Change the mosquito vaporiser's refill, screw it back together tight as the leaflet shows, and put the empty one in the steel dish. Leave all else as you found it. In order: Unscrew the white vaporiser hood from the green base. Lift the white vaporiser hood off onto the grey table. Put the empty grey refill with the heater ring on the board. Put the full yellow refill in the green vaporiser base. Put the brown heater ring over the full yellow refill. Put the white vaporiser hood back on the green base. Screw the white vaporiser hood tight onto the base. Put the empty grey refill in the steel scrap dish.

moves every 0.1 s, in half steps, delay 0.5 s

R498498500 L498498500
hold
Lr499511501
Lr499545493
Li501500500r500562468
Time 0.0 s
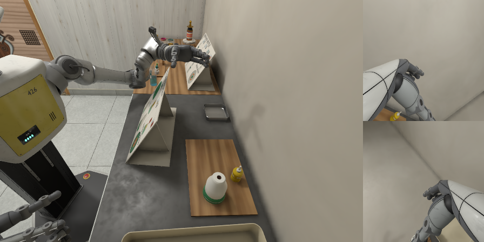C542 R442601290578504563560464428104t509490633i525612635m507613635r489613631e339680270 L513569404524500403403508477104t509510633i525388635m507387635r489387631e442639493

Lr501551444
Lr502522452
hold
Lr500499492
Lt500498501i500501500
R502504504500498500500 L494496498502502496500t501494501i500504501m500504500
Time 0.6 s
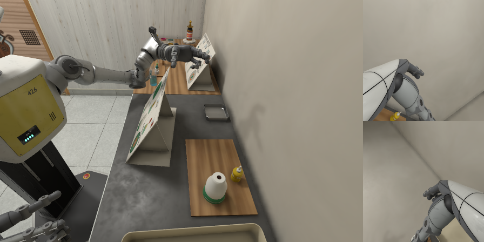C542 R442601290578504563560464428104t509490633i525612635m507613635r489613631e339680270 L513569404524500403403508476104t509510633i526388635m507387635r488453597e442639493

R506510512498492502500 L490492494506502490500t501492501i500506501m500507500
R516522526496484504500 L484486486514506480500t502491500i500506500m500510500
R527534538494476508500 L476480476523510470500m500505500
R539548555492468510500 L469472467531512459500i500503499m500504500
R547560571492462512500e526486474 L463466461537514447500t500503499i500504500
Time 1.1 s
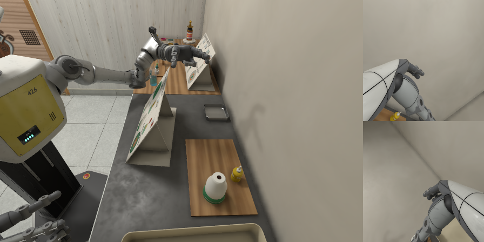C542 R442601290578504563560464428104t509490633i525612635m507613635r489613631e339680270 L513569404523500403403508477104t509509633i526389635m507388635r489456571e442639493

R547570583492462516500e540494487 L463466457541516437500t500499500i500501500m500501500
R542574593492466520500 L465466457543516431500t500499500i500501500m500501500
R536578597492476520500 L467466461541514429500i500501500
R530580597492488522500 L471466465537512427500
R522584592490498522500e531530551 L479466470535510427500
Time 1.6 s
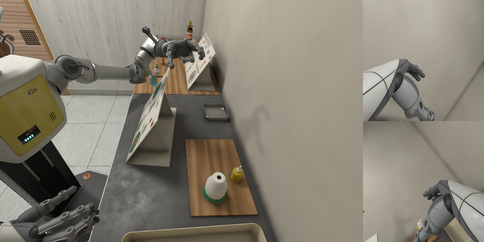C542 R450612302561513579577465446104t509490633i525612635m507613635r489613631e341677265 L507565397517516403409541490085t510499634i526398635m506398635r489456571e443630498

R519586584490506522500 L486468472533508425500
R513582572490510518500 L494472474531508423500
R509572558492510516500 L500476476529506422500
R505554540492506512500 L508484478529506422500
R504536526 L514494476531506423500
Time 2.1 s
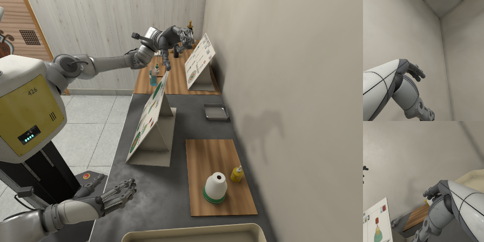C542 R459633327542528586590477463104t509490633i525612635m507613635r489613631e351681270 L500557387525538411452584523083t511498634i526399635m506399635r489456571e444608504

R502520514496502504500 L520508474535506425500
L524524472537506427500
L529540470541508429500
L531554469545508431500e525452464
L533566469549508433500e527460462
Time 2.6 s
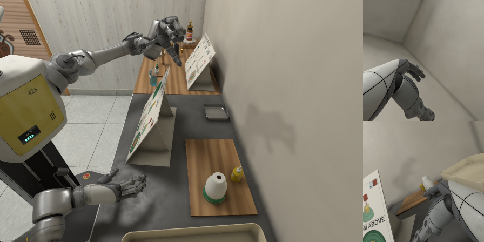C542 R461649340544538582590485459104t509490633i525612635m507613635r489613631e351687283 L502553382545538420509588547083t511498634i526399635m506399635r489456571e444591505

L535576471553510435500
L536578475555512437500
L536578479555512439500
L536574483553514439500
L536572487553518441500
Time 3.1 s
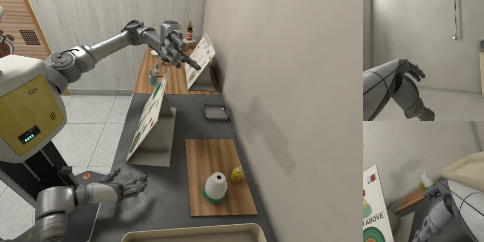C542 R462652341544539581590486458104t509490633i525612635m507613635r489613631e351688285 L512564374565529430560537571083t511498634i526399635m506399635r489456571e449573498

L536566493553520441500
L536560497553522441500
L536554499553524441500
L534550501553528443500
L532544503553532445500e517478458
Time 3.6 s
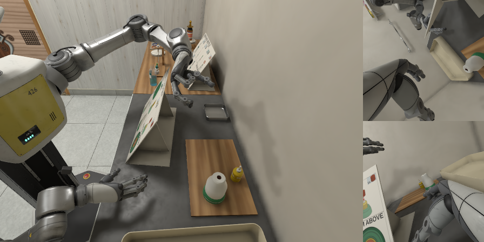C542 R462651341544539581590486458104t509490633i525612635m507613635r489613631e351688285 L523584369571522434569465563083t511498634i526399635m506399635r489456571e455566487

L530538505551534447500e515478458
L528534504551536449500e515482460
L528532504551540449500e515486462
Re500500504 L524528504551542453500
L522526506551544455500
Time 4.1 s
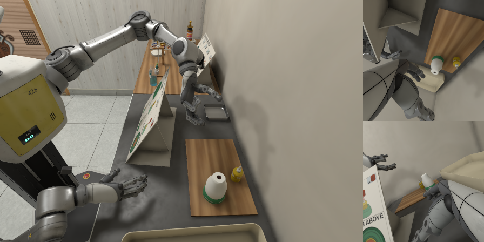C542 R462651341544539581590486458104t509490633i525612635m507613635r489613631e351688285 L532599369565518426545413518083t511498634i526399635m506399635r489456571e460560478

L520522506551546457500
L516522506553548459500
L514520508553550463500
L512520508553552465500
L512520510553554467500
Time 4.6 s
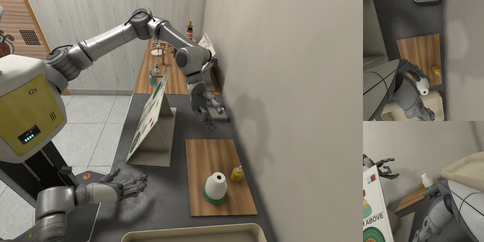C542 R462651341544539581590486458104t509490633i525612635m507613635r489613631e351688285 L539608371545530416499406466083t511498634i526399635m506399635r489456571e463557470

L510520510555554471500
L508518512554556475500e507492468
L506518514554556475500
L504516516554556477500
L504516518556558481500
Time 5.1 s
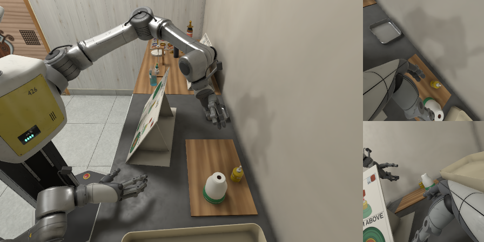C542 R462651341544539581590486458104t509490633i525612635m507613635r489613631e351688285 L542615373522556420453434441083t511498634i526399635m506399635r489456571e465556465

L504516520556558485500
L504516520556556485500
L504512518550550487500
L502510518542542491500
L500506514532532495500
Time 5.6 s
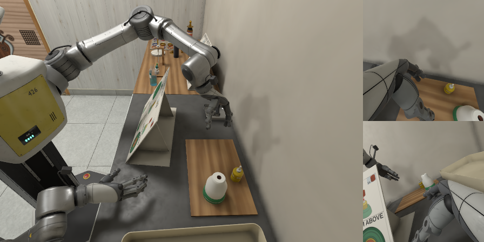C542 R462651341544539581590486458104t509490633i525612635m507613635r489613631e351688285 L544621378503586449415476454083t511498634i526399635m506399635r489456571e466554459

L498504510522522496500
L498502506514514498500
hold
hold
hold
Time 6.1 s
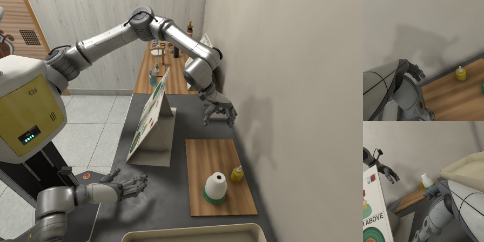C542 R462651341544539581590486458104t509490633i525612635m507613635r489613631e351688285 L545626386499600494400499494083t511498634i526399635m506399635r489456571e467553453

hold
L496496500
R496498500
L496496500
L496496500
R498498500
hold
L498498500 B500500498
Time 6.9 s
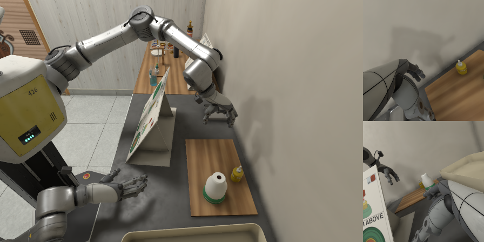C542 R462651341544539581590486458104t509490633i525612635m507613635r489613631e351688285 L545626387500600500400500500083t511498634i526399635m506399635r489456571e467553453

B500501489
B501503472
B501504454
B501505441
B502506436
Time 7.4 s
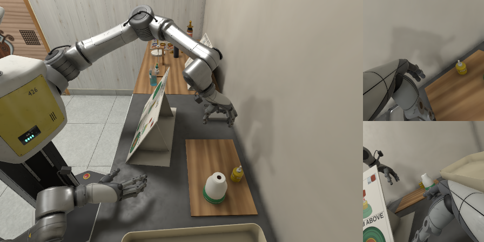C542 R461651341544539581590486458104t509490633i525612635m507613635r489613631e351688285 L545626386500600500400500500083t511498634i526399635m506399635r489456571e467553453

B502506436
B501505444
B501504458
B501502476
hold
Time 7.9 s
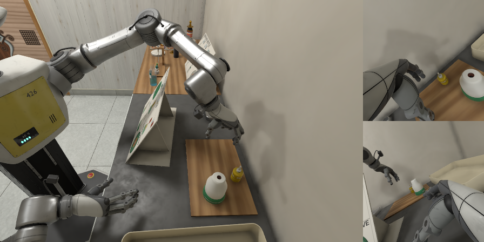C542 R454651324556539573582486444104t509490633i525612635m507613635r489613631e336688287 L545626355500600500401500516083t511498634i526399635m506399635r489456571e478553434

hold
hold
hold
R498498501
hold
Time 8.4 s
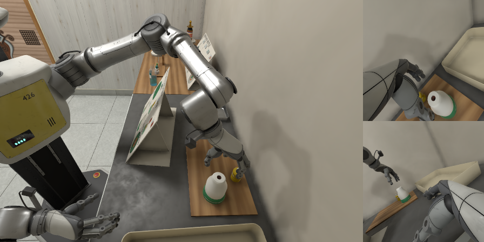C542 R447651312565539565574486434104t509490633i525612635m507613635r489613631e326688291 L541626332500600500404500528083t511498634i526399635m506399635r489456571e485553418

hold
L499506502500506500500t500498500i500503500m500502500
L497516503500512500500t501494500i500506500m500506500
L497530503500522500500t501492500i500509500m500509500
L497542505500530500500t502490500i500506500m500510500
L497546505500528500500t501495500i500505500m500505500
L497544505498522499500t501496500i500504500m500504500
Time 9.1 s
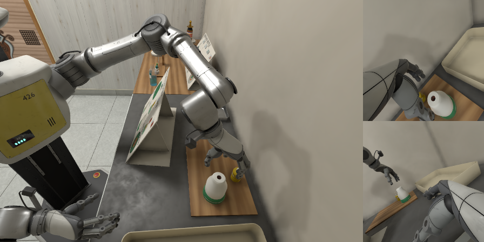C542 R447651313565539565574486434104t509490633i525612635m507613635r489613631e326688291 L541627332500600500405500530082t511498634i526400635m506400635r489456571e485553418

L497534503498512499500t500494500i500504500m500503500
L496526501t500500501i500501500m500501500
L496518499500502500500t500497500i500502500m500502500
L498510499t500501500i500501500m501500500
hold
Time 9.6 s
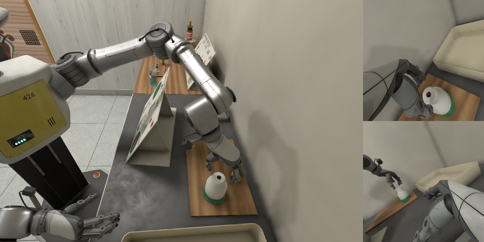C542 R447651313565539565574486434104t509490633i525612635m507613635r489613631e326688291 L541637333500600501413500549061t512488634i526410635m506411635r489456571e488560423

L498500501i500499500m500499500
hold
hold
L496500501t500498500i500502500m500502500
L496502501t501495500i500506500m500505500
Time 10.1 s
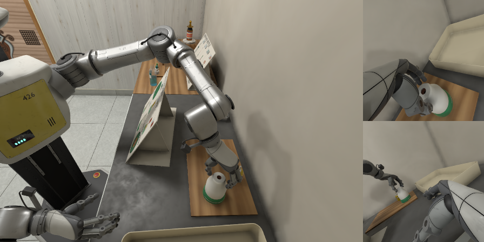C542 R447651313565539565574486434104t509490633i525612635m507613635r489613631e326688291 L541642333500600500414500552057t513485634i526413635m507413635r489456571e489563423

Lt501492500i500509500m500509500
Lt502490500i500510500m500510500
Lt502489500i500510500m500511500
Lt500495499i500501500m500502499
Lt501483496i499506498m500507497r500500497
L498498501t502471492i498512497m500513495
L498488501t503470491i498514497m499515495r500500497
